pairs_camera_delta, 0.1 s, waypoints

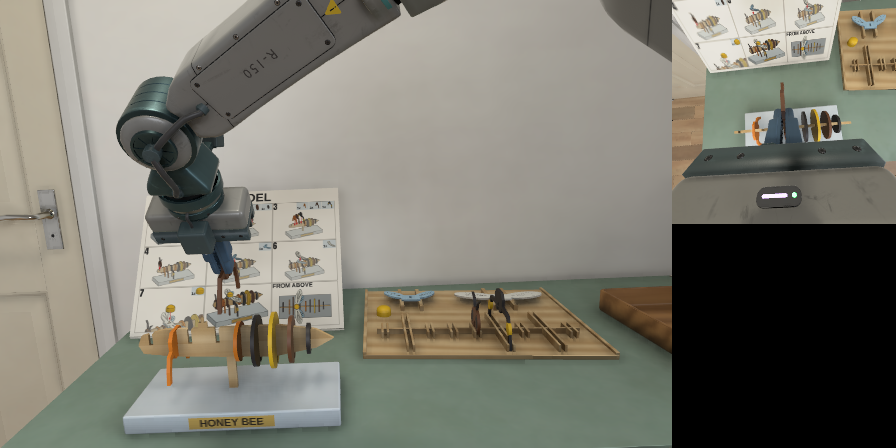R -154 53 564, 4 66 75, 100 -4 -2, 4. Base. Camera 355, -4 -98 -18

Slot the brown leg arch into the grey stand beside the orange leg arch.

position x=-48 y=+36 z=-20 rotation rx=-0.2 ry=-0.8 rz=-0.3 grip=-4 | base forward=+0 left=+0 turn_left=+0.0
